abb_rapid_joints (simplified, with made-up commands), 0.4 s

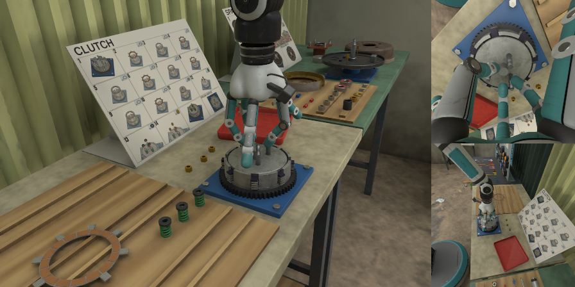R joints 2 37 108 1 35 0, 569 -19 100, 0 1 -100, 100 -6 0, 27, tips 0 -22 146, 112 -36 130, 13 17 146, -12 17 146, -113 -37 129. Torso joints 733. Camera 332 532 398, 46 -76 -45, -87 -49 -6
MoveAbsJ [2.4,36.7,108.0,0.7,35.3,0.5], v10, fine, tool0;
g_MoveTo 27.1;
Set_thumb [0.0,-21.9,146.4];
Set_index [111.8,-36.4,130.1];
Set_middle [12.8,17.4,146.1];
Set_ring [-12.3,17.1,146.0];
Set_little [-112.5,-37.0,129.4];
Set_torso [732.8];

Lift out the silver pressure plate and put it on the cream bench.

MoveAbsJ [2.3,39.7,107.4,0.3,32.8,0.9], v80, fine, tool0;
g_MoveTo 27.4;
Set_thumb [0.0,-22.0,146.4];
Set_index [113.7,-37.1,128.2];
Set_middle [13.0,17.4,146.1];
Set_ring [-12.8,17.7,145.9];
Set_little [-112.4,-37.1,129.5];
